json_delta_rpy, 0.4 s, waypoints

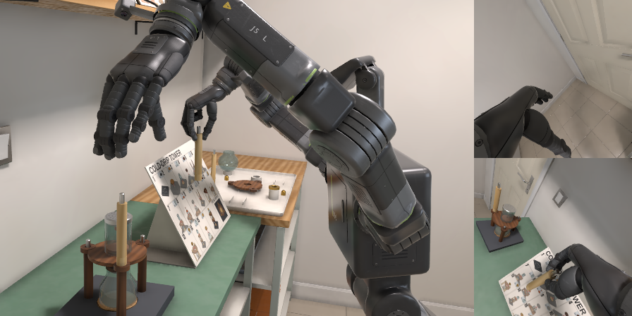R 454 -180 348, 4 0 -100, 96 27 3, 11, tips 15 32 124, 24 59 126, 7 57 125, -10 43 56, -22 42 51. L 519 484 466, 0 0 -100, -47 -88 0, 96, tips 15 12 123, 21 -106 124, 4 -106 125, -13 -107 122, -28 -104 102. Base. Camera 418 1113 597, -5 -97 -23, -100 4 6

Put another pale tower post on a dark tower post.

{"right": {"position": {"x": 0.0, "y": -2.1, "z": -0.3}, "rotation": {"roll": 0.1, "pitch": 0.0, "yaw": 0.1}, "grip": 0.00, "thumb": {"thumb_x": 3.5, "thumb_y": 21.2, "thumb_z": -7.3}, "index": {"index_x": -3.0, "index_y": -15.0, "index_z": -6.0}, "middle": {"middle_x": -0.5, "middle_y": -7.9, "middle_z": -3.8}, "ring": {"ring_x": -0.2, "ring_y": 0.4, "ring_z": -0.3}, "little": {"little_x": 0.6, "little_y": -0.8, "little_z": 0.4}}, "left": {"position": {"x": 0.4, "y": -2.0, "z": 0.7}, "rotation": {"roll": 0.1, "pitch": 0.0, "yaw": 0.0}}, "base": {"forward": 5.9, "left": 43.3, "turn_left": 0.0}}
